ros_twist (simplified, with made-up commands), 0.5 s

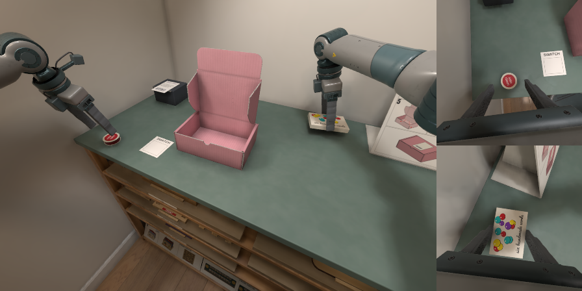R 794 -254 52, -1 -31 -95, -100 4 0, 88. L 554 508 69, 30 -7 -95, -21 -98 1, 86. Base. Head 12 40. Camera 139 19 423, 74 16 -65, 21 -98 0

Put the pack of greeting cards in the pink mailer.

right_twist: {linear: {x: -0.134, y: 0.075, z: 0.085}, angular: {x: 0.00, y: 0.01, z: 0.56}}
right_gripper: {position: 0.078}
left_twist: {linear: {x: 0.000, y: 0.000, z: 0.000}, angular: {x: 0.00, y: 0.00, z: 0.00}}
left_gripper: {position: 0.086}
cmd_vel: {linear: {x: 0.000, y: 0.000}, angular: {z: 0.000}}
head: {pan: 0.00, tilt: 0.00}
